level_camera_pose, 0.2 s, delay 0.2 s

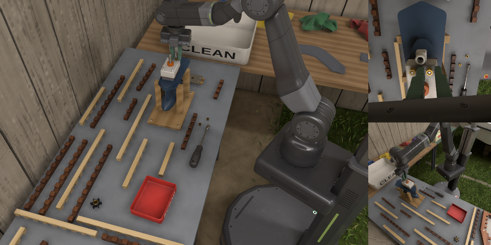R -28 850 1121, 0 100 0, 98 0 -19, 16. Base. Camera 1115, 0 74 67, 100 0 0
R493712530500600500598500481016 B500500500

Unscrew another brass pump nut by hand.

R493713530500600500598500481000
